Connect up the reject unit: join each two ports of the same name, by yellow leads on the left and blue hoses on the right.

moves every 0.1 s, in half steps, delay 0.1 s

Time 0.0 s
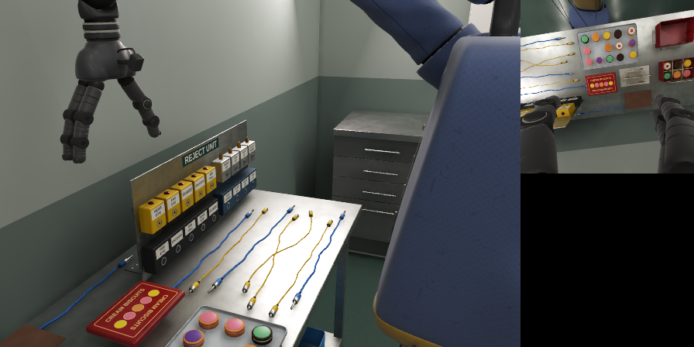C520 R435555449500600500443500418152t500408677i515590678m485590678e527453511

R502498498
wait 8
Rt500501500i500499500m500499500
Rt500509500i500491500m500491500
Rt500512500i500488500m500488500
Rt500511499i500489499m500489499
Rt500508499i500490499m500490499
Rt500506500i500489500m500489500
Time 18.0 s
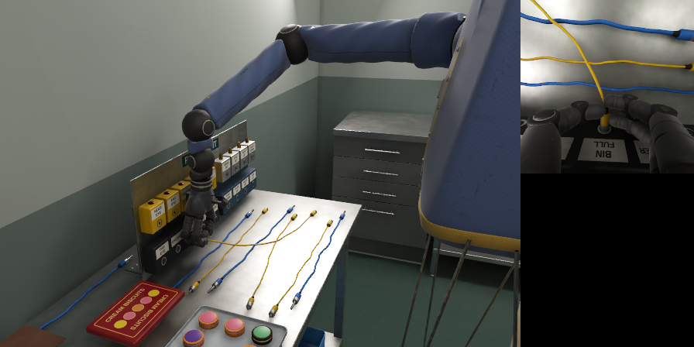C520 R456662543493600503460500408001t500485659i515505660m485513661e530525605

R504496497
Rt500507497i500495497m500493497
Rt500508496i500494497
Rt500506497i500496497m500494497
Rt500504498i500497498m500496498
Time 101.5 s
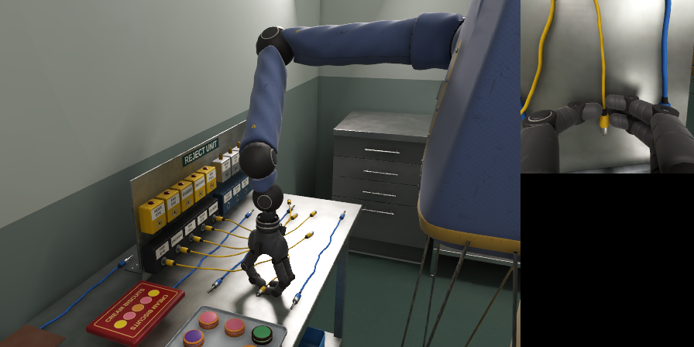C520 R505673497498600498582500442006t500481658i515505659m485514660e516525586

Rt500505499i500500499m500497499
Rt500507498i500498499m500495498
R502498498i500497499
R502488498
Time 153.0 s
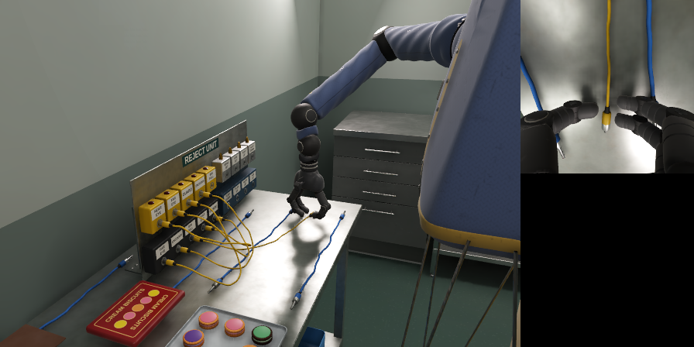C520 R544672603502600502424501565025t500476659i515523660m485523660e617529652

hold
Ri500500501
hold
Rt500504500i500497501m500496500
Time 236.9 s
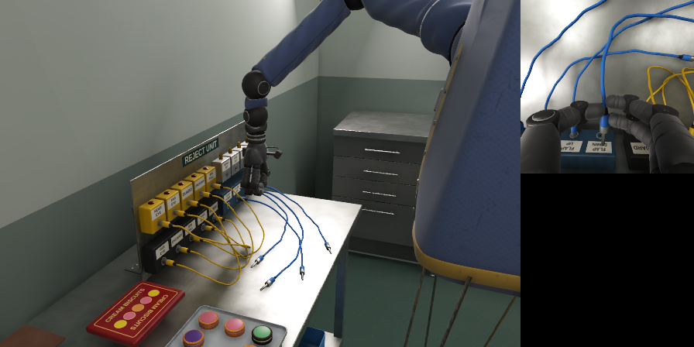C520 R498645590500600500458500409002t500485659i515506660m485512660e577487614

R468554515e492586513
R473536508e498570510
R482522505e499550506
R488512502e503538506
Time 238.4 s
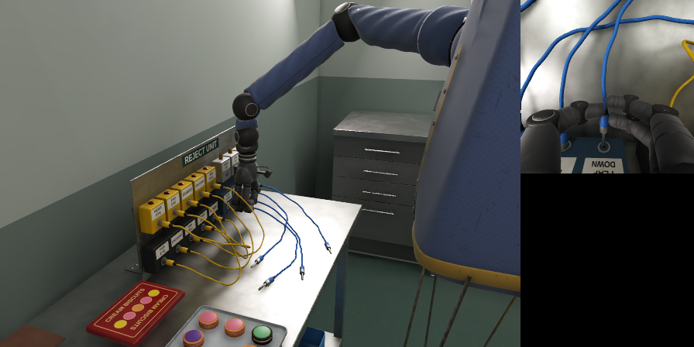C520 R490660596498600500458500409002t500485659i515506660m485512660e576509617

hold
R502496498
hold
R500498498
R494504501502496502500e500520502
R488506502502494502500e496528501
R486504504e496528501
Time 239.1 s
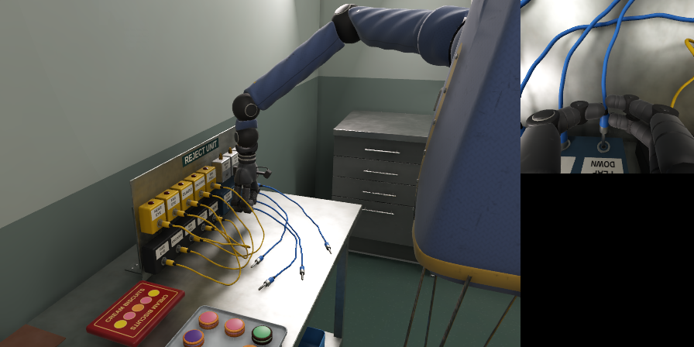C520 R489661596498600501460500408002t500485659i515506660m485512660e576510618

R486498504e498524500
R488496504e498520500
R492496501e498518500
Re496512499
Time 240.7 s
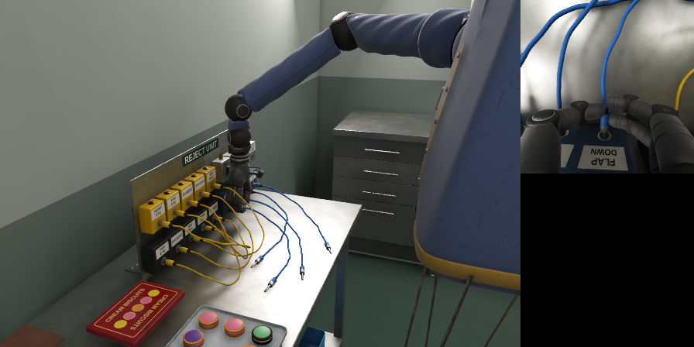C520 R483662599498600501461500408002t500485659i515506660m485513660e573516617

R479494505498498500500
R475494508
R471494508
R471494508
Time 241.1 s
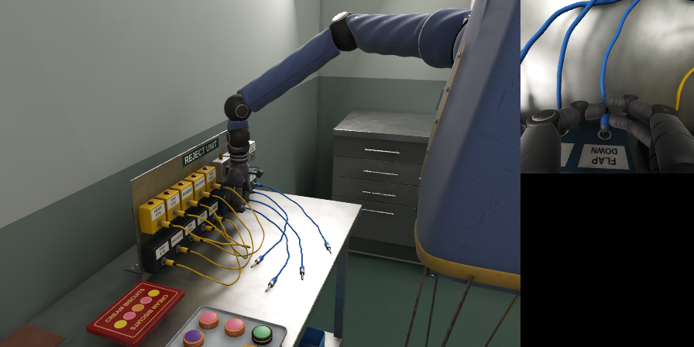C520 R482662600498600500461500408002t500485658i515506660m485513660e573517617

R479496505
R497494496
R505494493
R507494493
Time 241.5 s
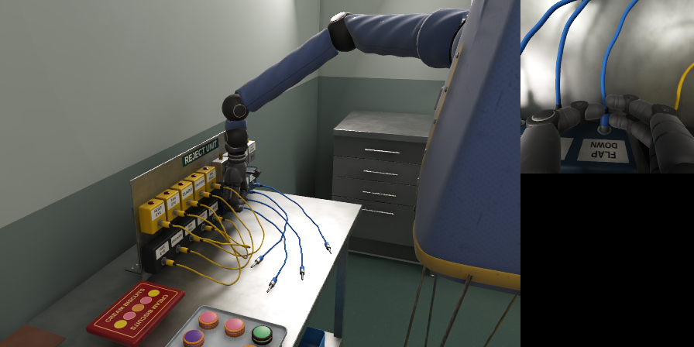C520 R480662600497600500461499408002t500485658i515506660m485513660e572517617

hold
Rt500505498i500495498m500495498
Rt500506497i500495497
hold
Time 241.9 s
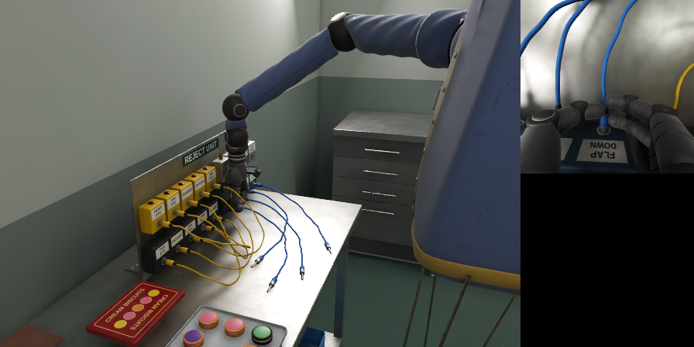C520 R481661600498600500461499408002t500485659i515506661m485512660e573516617

Rt500503498i500500498m500498499
Rt500496499i500509499m500505499
R504498497t500492500i500515500m500510500
R504494497t500492500i500514500m500510500
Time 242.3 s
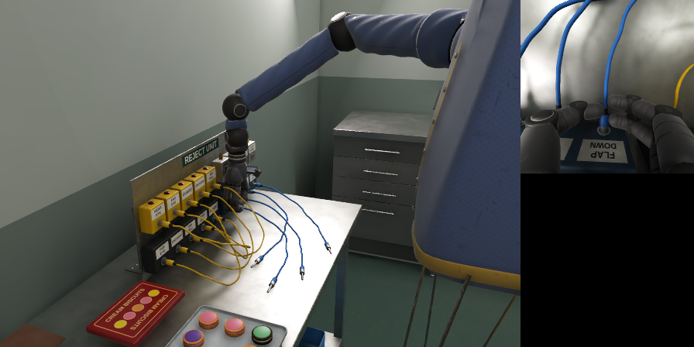C520 R481661600498600500461499408008t500483658i515511660m485514660e573516617

R505478495i500509500
R513460490t500498500e513478504
R530446485i500501500m500501500
R549440477
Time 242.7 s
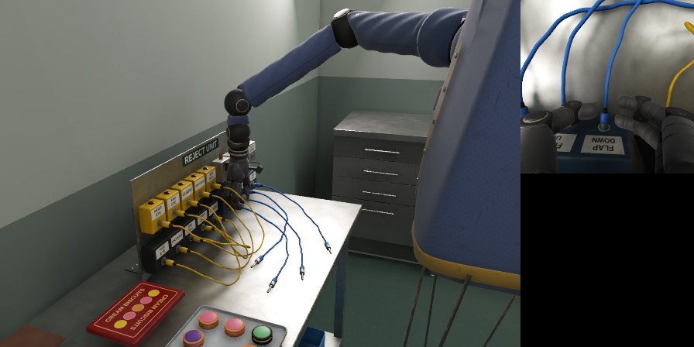C520 R483656599497600500462499408024t500476658i515523660m485523660e575514618

R568446468500492500500e570502522
R577454460500480500500e574510521
R580472456500464498500
R578486452500448498500
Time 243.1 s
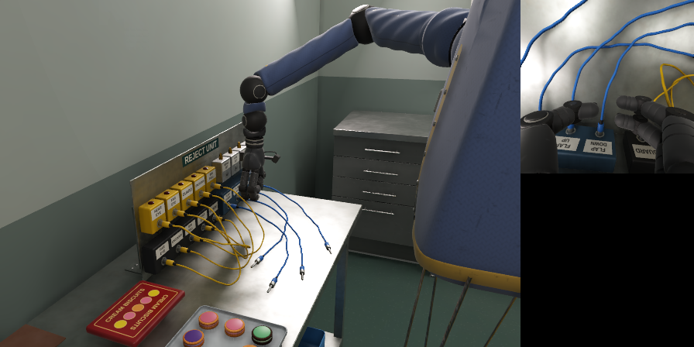C520 R498646592497600501471500404024t500476658i515523660m485523660e590511622

R574500451500440498500e552516512
R569506449500436498500e552530512
R568508454500436500500e544522508
R570508453498436500500
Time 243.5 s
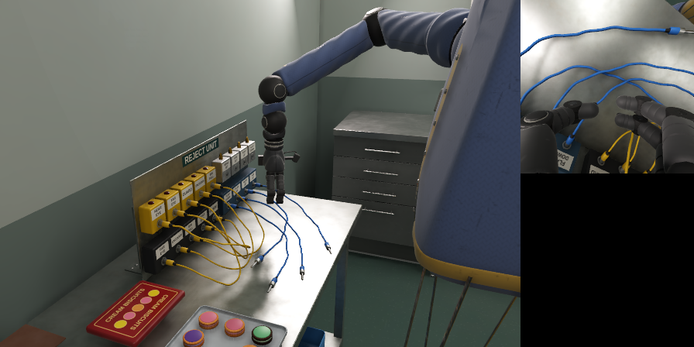C520 R513646582497600500516500401024t500476658i515523660m485523660e601513625

R568506452498438498500
R568506452500438498500
R566506452500436500500e533506503
R570508453500436500500e539506504
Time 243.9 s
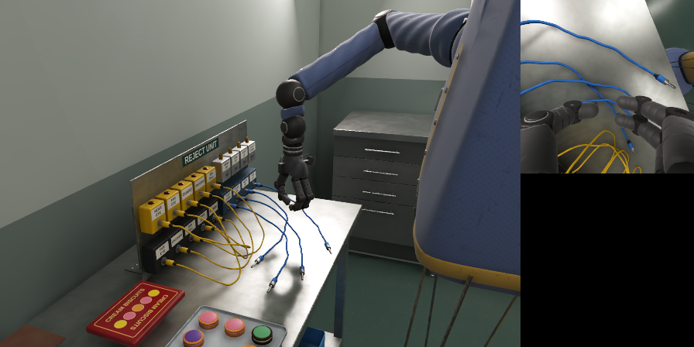C520 R527648572498600499559500419024t500476658i515523660m485523660e609515626

R568506454498438500500e547530505
R566508454498438498500
R564514456500436498500
R559516459500436500500
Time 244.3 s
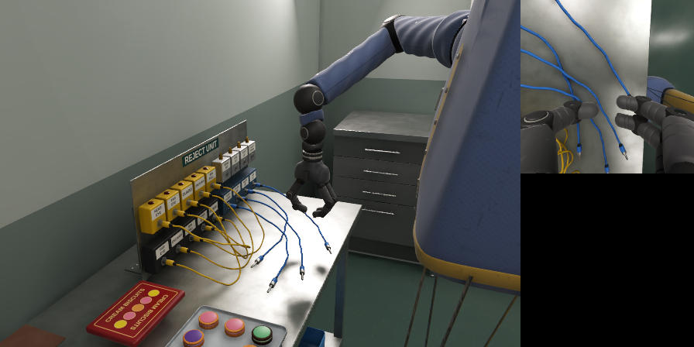C520 R542651563499600498589500455024t500476658i515523660m485523660e617519627

R547528465500438500500
R536536472498440500500
R520536485498454500500
R507530493500468500500e508528501
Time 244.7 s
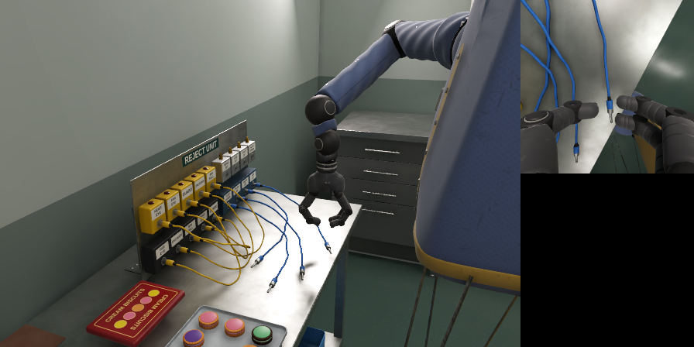C520 R551658556500600497600500499024t500476658i515523660m485523660e619523627

R502520498500482500500e510526499
R502510498500490500500
hold
hold
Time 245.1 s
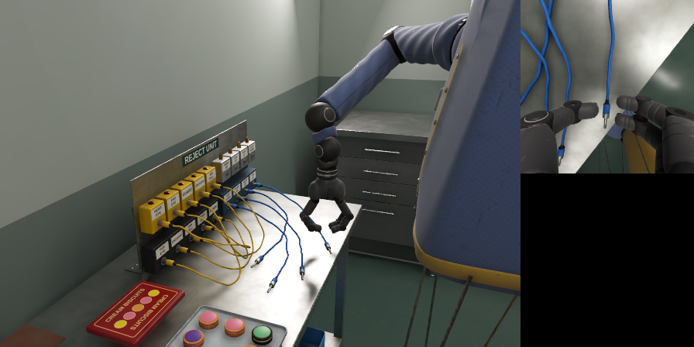C520 R551662556500600497599500511024t500476658i515523660m485523660e619528627

hold
R501516496
R503534493
R503540493500498500500
R501534496
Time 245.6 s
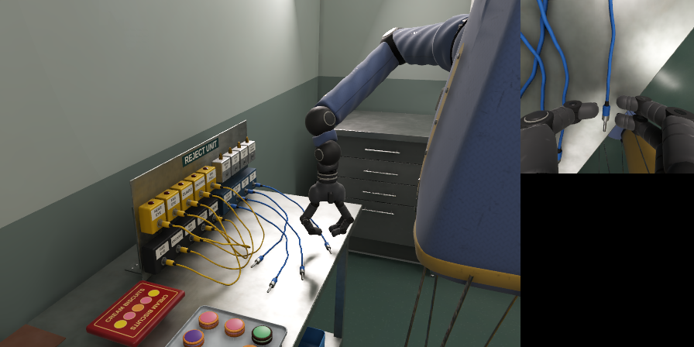C520 R552666556500600497599500511024t500476658i515523660m485523660e618530626

R501528496
R502522498
R500512498
hold
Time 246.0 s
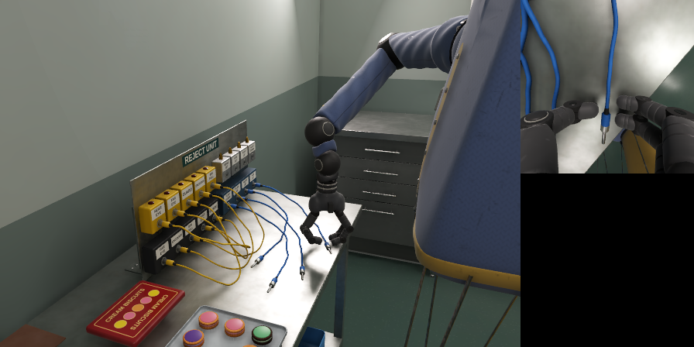C520 R552673556501600497599500512024t500476658i515523660m485523660e616533626

hold
Rt500504500i500496501m500496500
Rt500505500m500495500
Ri500496500m500495500
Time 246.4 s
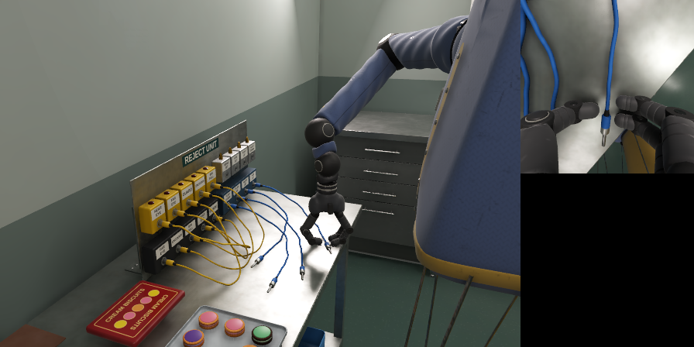C520 R551673556500600497599500512020t500478658i515521659m485521660e615533626

Rt500503500i500496500m500495500
Rt500503500i500496500m500495500
Ri500496501m500495500
Rt500503501i500496501m500495500
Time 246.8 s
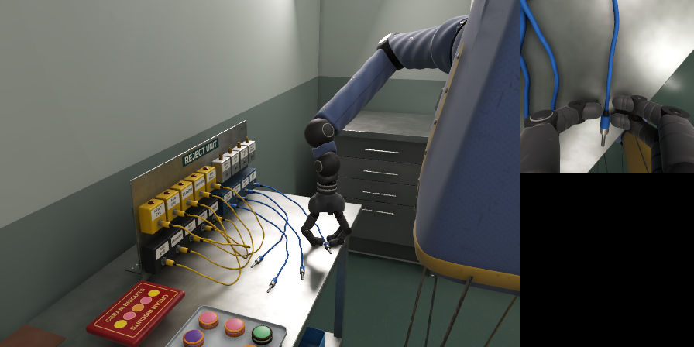C520 R551673556500600497599500512010t500482658i515516659m485515660e615533626

Rt500503501i500496501m500495500
Rt500499500i500496501m500500499
R502500498i500495501m500501500
Ri500495500
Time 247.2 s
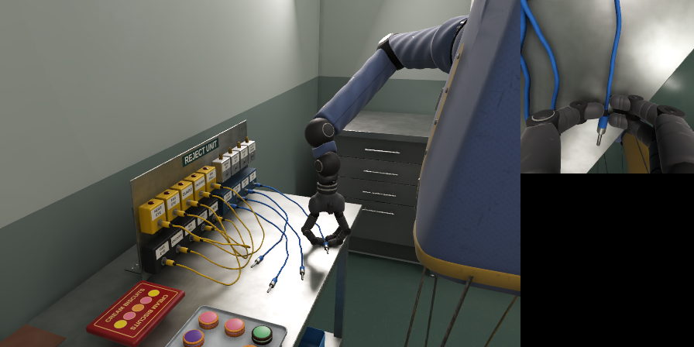C520 R551673556500600497599500512006t500483659i515511660m485513660e616533626

Ri500495500
Ri500495500
hold
Ri500495500
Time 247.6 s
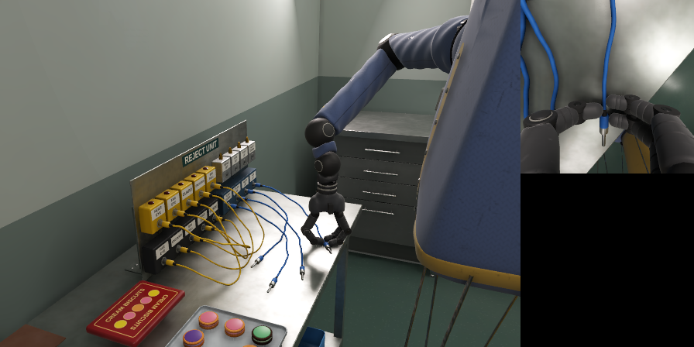C520 R552673556500600497599500512006t500482658i515507660m485513660e616533626

Rt500503499i500500499m500498499
Rt500505499i500499499m500497499
Rt500507498i500497498m500495498
R501498496
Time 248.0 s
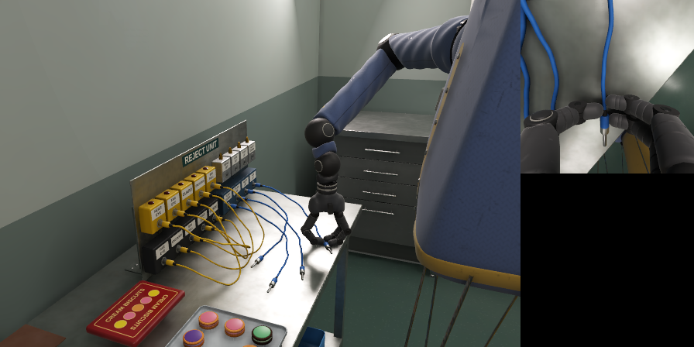C520 R551673556500600497599500512004t500483658i515507659m485513660e616533626

R501488496
R501474496
R502452498m500495498e519474503
R502438498
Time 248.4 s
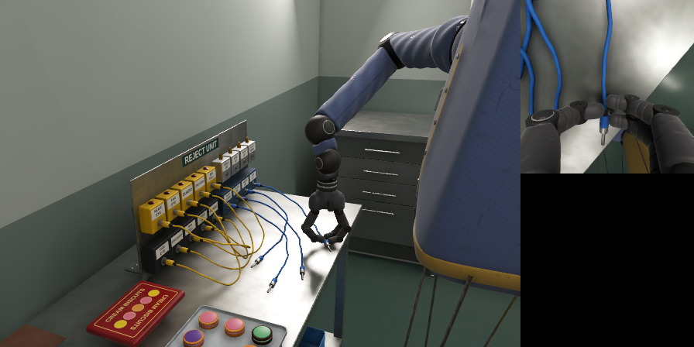C520 R552670556500600497599500512003t500484659i515507660m485512660e617533626

R499440496i500495498
R500452498
R502472498
hold
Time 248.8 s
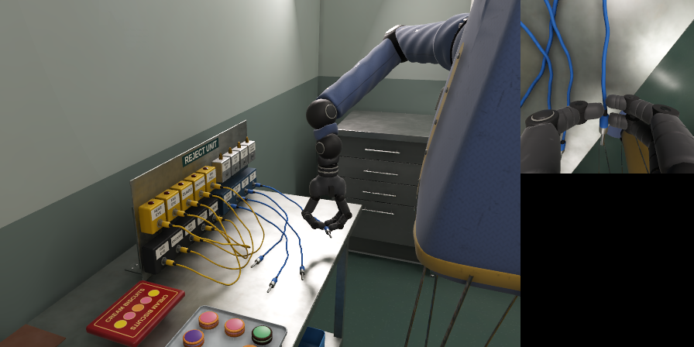C520 R552659556500600497599501512003t500484659i515507660m485512660e620527627

Rt500506497
R500498498
hold
hold
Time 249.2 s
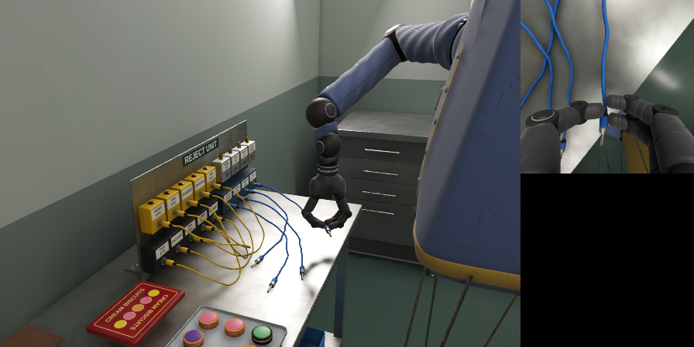C520 R552659556500600497599500512003t500484659i515507660m485512660e620527627

R494472501500512500500t500507496i500494497m500494497
R485446508500524500500t500508496i500493496m500493497
R476416516500536500500e522462501
R473396520500546498500
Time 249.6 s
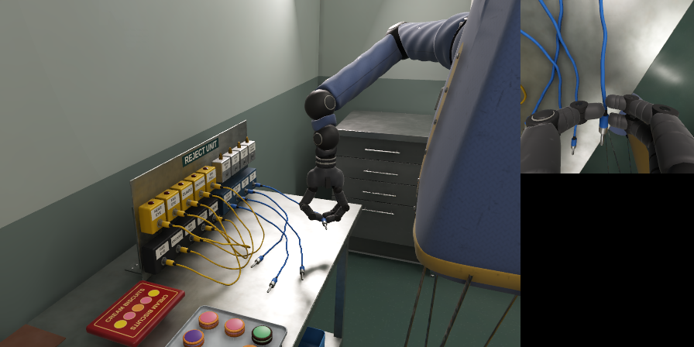C520 R549651557500600497600500500002t500484659i515506660m485512660e622525627

R466382527502556500500
R462382532502560500500
R461394536500562498500e520464499
R460404544500564498500e516464498
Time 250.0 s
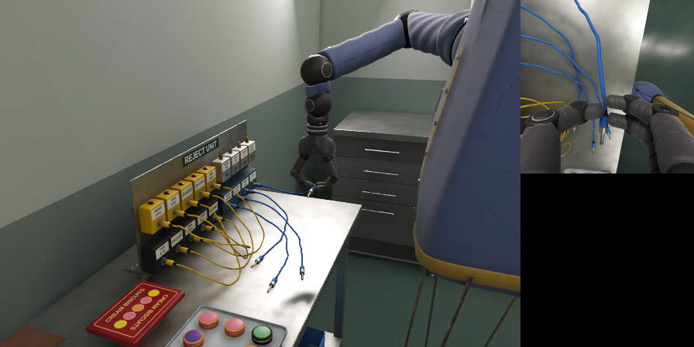C520 R542627564498600497592501460002t500485659i515506660m485512660e626516627

R459414549500564498500e512470498
R459424551502564500500e508478499
R460434555502566500500e506482499
R460440557502566500500e500484498
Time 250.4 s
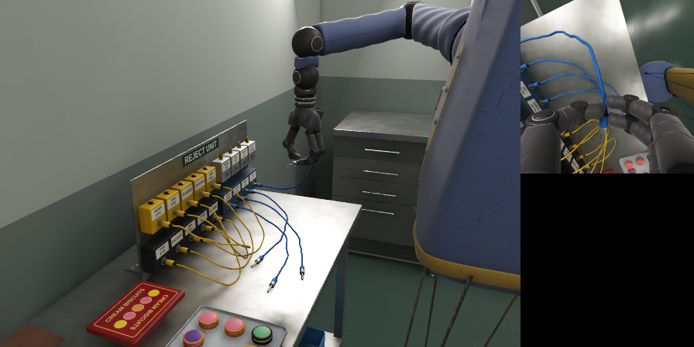C520 R533610575497600497562500422002t500485659i515506660m485512660e629509626

R458444559502564500500e496480499
R458450561502564500500e491470497
R457458567502566500500e487452494
R458472571502564500500e485446492
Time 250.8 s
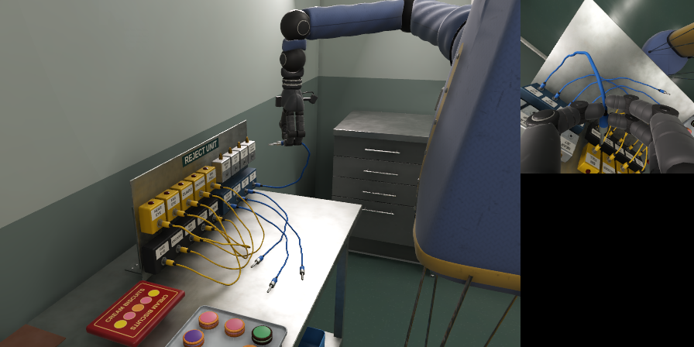C520 R524599589496600499518499402001t500485659i515506660m485511660e627503626

R454498574502564500500e477468495
R456532569502560502500e469496498
R464570546502542502500
R473596524502526502500
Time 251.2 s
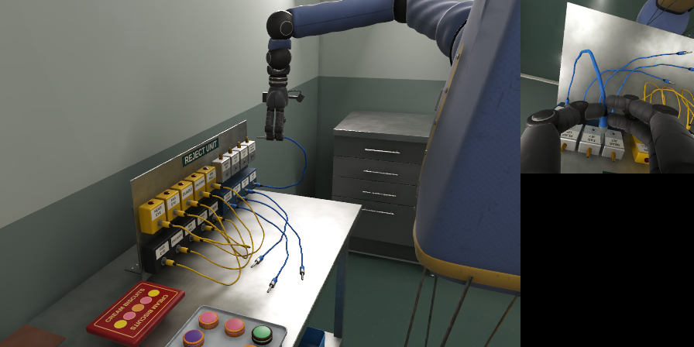C520 R514602604496600500473499404001t500485659i515506660m485511660e622496625

R477606509502514502500
R472598504502508502500
R463580508502504502500
R453562511
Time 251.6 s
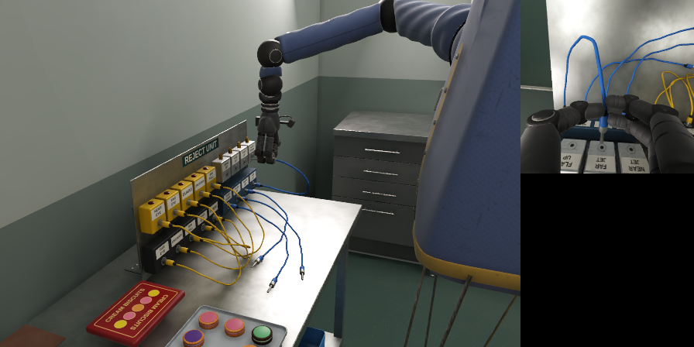C520 R508623608497600501463500407001t500485659i515506660m485511660e612503625

R455540513
R465524509
R477510506
R488506502500500502500
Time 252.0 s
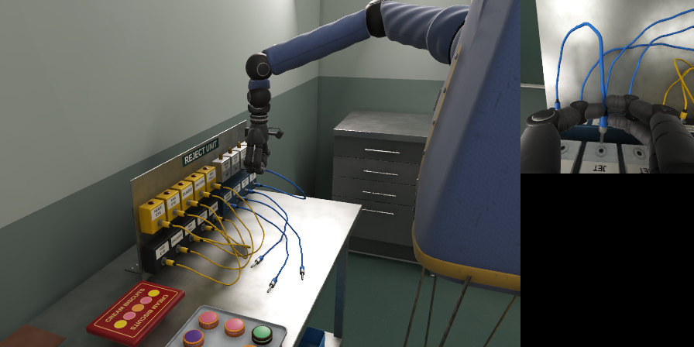C520 R499632611497600501463500407001t500485659i515506660m485511660e602506624

R496502499
R498498498
hold
hold
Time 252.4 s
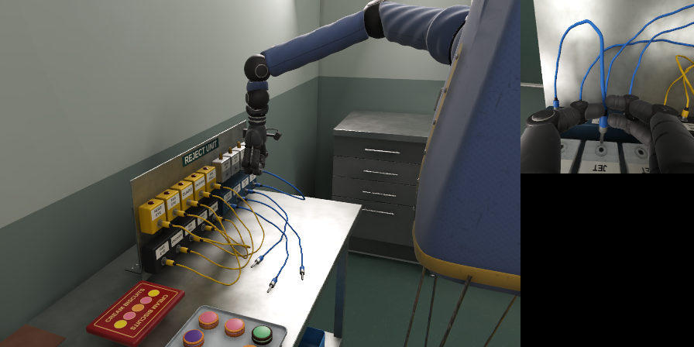C520 R498632612496600501463500407001t500485659i515506660m485511660e601507624

hold
R496496501503496506500
R490494503505494509500
R487494506
R484496504
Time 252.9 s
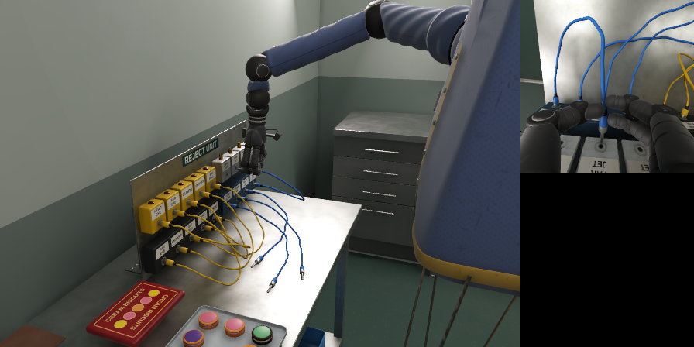C520 R496632613493600503465500406001t500485659i515506660m485511660e602507624

R486498502500500502500
R488496502
hold
hold
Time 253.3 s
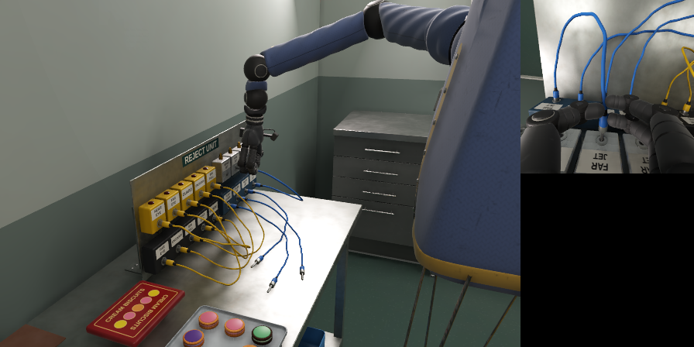C520 R493632614491600503465500406001t500485659i515506660m485511660e600507624

Rt500508496
hold
R500498498
R492498501
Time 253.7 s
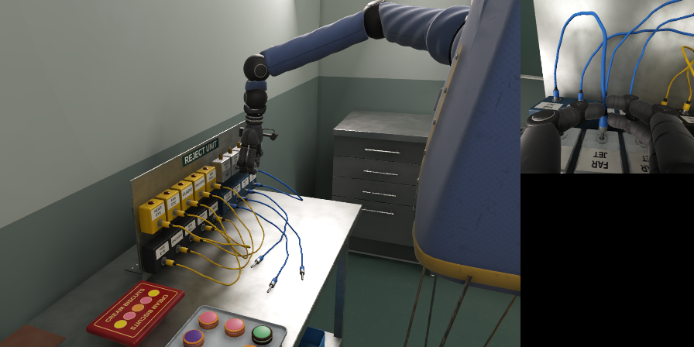C520 R493632614491600503465500406001t500485659i515506660m485511660e600507624

R484496504500498498500
R479496505
R479496505500500500500
hold
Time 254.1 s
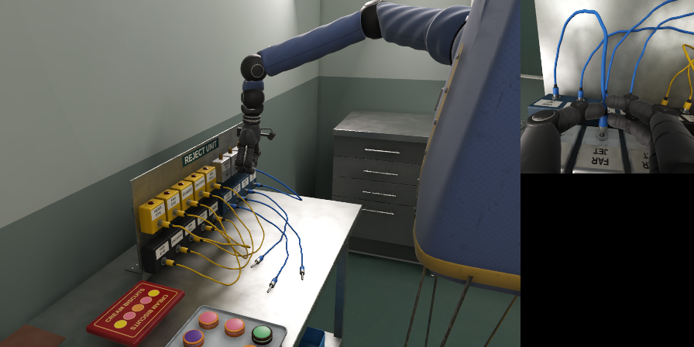C520 R491632615492600503466500406001t500485659i515506660m485511660e597507624

R488494502
hold
R490496501
hold
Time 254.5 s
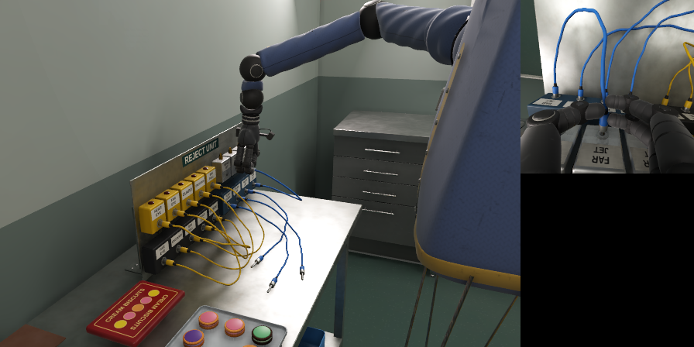C520 R490632615492600503466500406001t500485659i515506660m485511660e597508623

R484494504
R479494505e479494495
R477494506
R479494505
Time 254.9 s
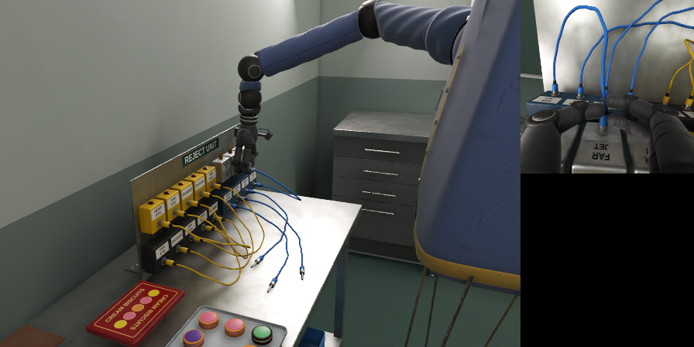C520 R488632616492600503466500406001t500485659i515506660m485511660e595507623

R484494504
hold
R496494499
R503494495
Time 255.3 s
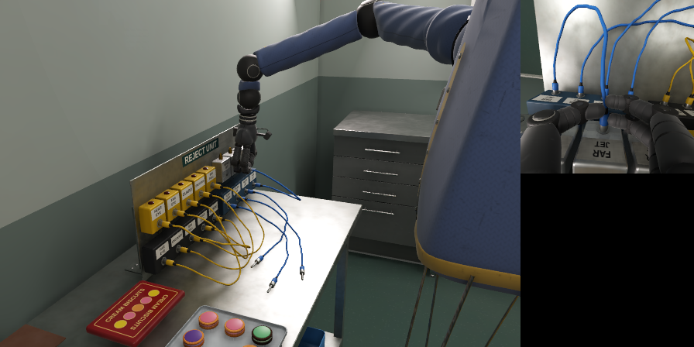C520 R488632617492600503466500406001t500485659i515506660m485511660e594507623

R505496495
hold
hold
R493496497
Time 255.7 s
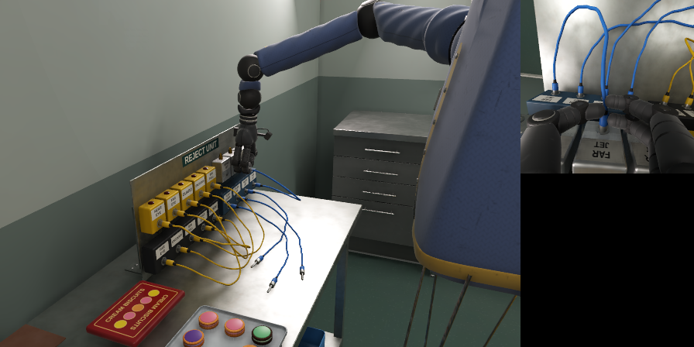C520 R488632616492600503466500406001t500485659i515506660m485511660e596507623

R486498500
R480498503
R477496506
hold
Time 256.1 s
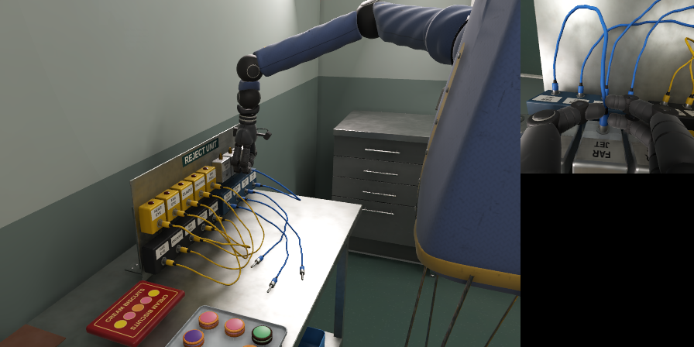C520 R488632617492600503466500406001t500485659i515506660m485511660e594507623

R481496505
R490496501
R499496496
R501496496500500500500
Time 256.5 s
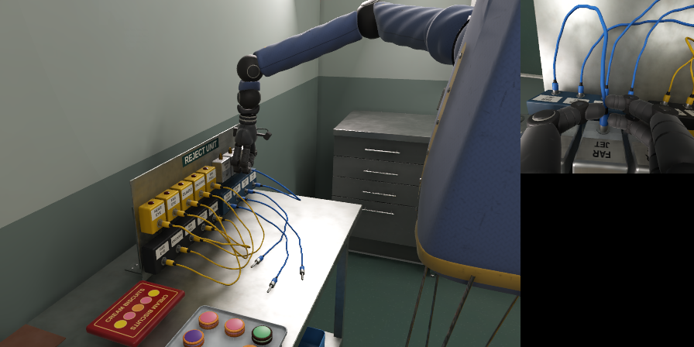C520 R488633617492600503465500406001t500485659i515506660m485511660e594507623

hold
hold
Rt500506496i500495497m500495497
Rt500500498i500504499m500501499
Rt500493500i500513500m500509500
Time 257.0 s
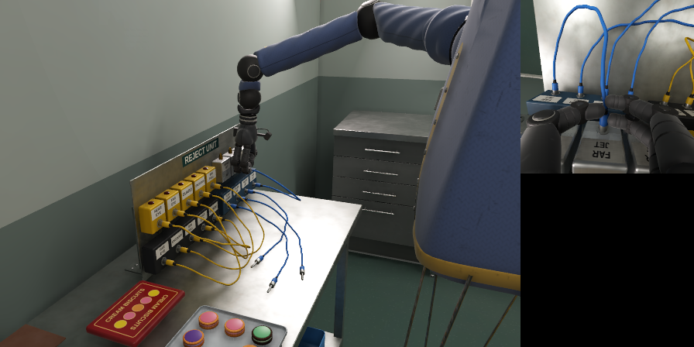C520 R488632616492600503465500406001t500485659i515506660m485511660e595507623

R499492496t500491501i500516500m500511500
R505478495t500492501i500514500m500510501
R515460492t500496500i500507500m500505500
R536448483i500502500e535484505
